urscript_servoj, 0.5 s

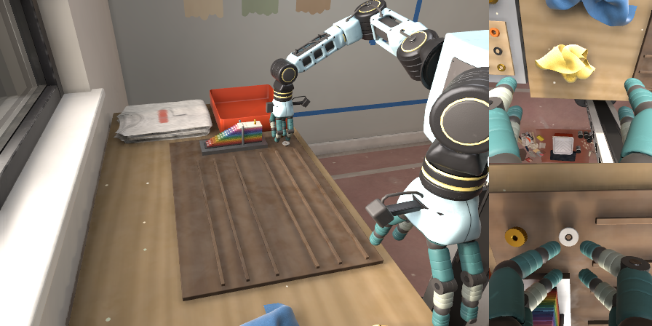R joints 46 103 -72 108 91 -64 -82, 325 -509 856, 0 0 -100, 4 100 0, 20, tips 18 -18 131, 19 18 131, -19 17 131, -19 -18 131. L joints 98 64 -79 113 -79 106 -38, 418 259 1072, 0 0 -100, 0 -100 0, 112, tips 19 66 131, 19 -66 131, -19 -66 131, -19 66 131. Torso joints 691. Base. Camera 704 509 1434, -20 -82 -54, -97 25 -1
servoj([0.8105, 1.8030, -1.2565, 1.8851, 1.5965, -1.1117, -1.4260]) # right
rq_move(209) # right
set_thumb([0.018, -0.018, 0.131]) # right
set_index([0.019, 0.018, 0.131]) # right
set_middle([-0.019, 0.017, 0.131]) # right
set_ring([-0.019, -0.018, 0.131]) # right
servoj([1.7135, 1.1155, -1.3715, 1.9808, -1.3768, 1.8439, -0.6716]) # left
rq_move(0) # left
set_thumb([0.019, 0.066, 0.131]) # left
set_index([0.019, -0.066, 0.131]) # left
set_middle([-0.019, -0.066, 0.131]) # left
set_ring([-0.019, 0.066, 0.131]) # left
set_torso([0.691])
set_base([0.000, 0.000, 0.0000])

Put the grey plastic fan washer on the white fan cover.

servoj([0.7909, 1.7847, -1.2821, 1.8671, 1.5827, -1.0705, -1.4352]) # right
set_thumb([0.019, -0.018, 0.131]) # right
set_index([0.019, 0.019, 0.131]) # right
set_middle([-0.019, 0.018, 0.131]) # right
set_base([0.000, 0.000, -0.0001])
